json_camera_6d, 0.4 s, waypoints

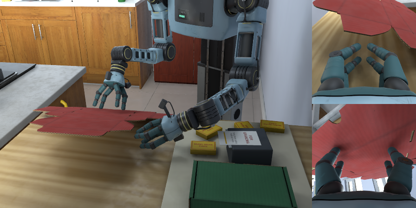R -186 4 1351, -20 95 -23, 80 2 -60, 106, tips 19 -61 131, 19 61 131, -19 61 131, -19 -61 131. L -44 108 1070, -88 37 28, 14 -36 92, 12, tips 19 14 131, 19 -14 131, -19 -14 131, -19 14 131. Base. Camera 616, -3 -90 -44
{"right": {"position": [-0.186, 0.004, 1.351], "rotation": [0.563, 0.309, 0.766, 0.801, 0.024, -0.598], "gripper": 0.106, "thumb": [0.019, -0.061, 0.131], "index": [0.019, 0.061, 0.131], "middle": [-0.019, 0.061, 0.131], "ring": [-0.019, -0.061, 0.131]}, "left": {"position": [-0.044, 0.108, 1.070], "rotation": [-0.445, -0.855, -0.265, 0.142, -0.360, 0.922], "gripper": 0.012, "thumb": [0.019, 0.014, 0.131], "index": [0.019, -0.014, 0.131], "middle": [-0.019, -0.014, 0.131], "ring": [-0.019, 0.014, 0.131]}, "base": [0.000, 0.000, 0.000]}

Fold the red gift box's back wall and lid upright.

{"right": {"position": [-0.187, 0.008, 1.351], "rotation": [0.547, 0.309, 0.778, 0.796, 0.094, -0.598], "gripper": 0.106, "thumb": [0.020, -0.060, 0.131], "index": [0.019, 0.062, 0.131], "middle": [-0.019, 0.061, 0.131], "ring": [-0.019, -0.061, 0.131]}, "left": {"position": [-0.100, 0.123, 1.087], "rotation": [-0.348, -0.890, -0.296, 0.136, -0.360, 0.923], "gripper": 0.013, "thumb": [0.019, 0.014, 0.131], "index": [0.019, -0.014, 0.131], "middle": [-0.019, -0.014, 0.131], "ring": [-0.019, 0.014, 0.131]}, "base": [0.000, 0.000, 0.000]}
